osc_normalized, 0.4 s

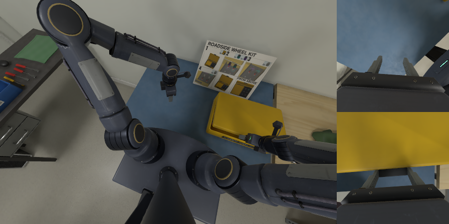R 279 -338 154, 30 0 -95, 1 -100 0, 80. L 364 140 196, 0 0 -100, -87 -50 0, 60. Base. Head 21 67. Camera 26 20 786, 37 14 -92, 35 -94 0

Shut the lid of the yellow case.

[-0.029, -0.002, -0.184, 0.003, 0.032, 0.005, -0.27, 0.000, 0.000, 0.000, 0.000, 0.000, 0.000, -0.09, 0.000, 0.000, 0.000, 0.000, 0.000]
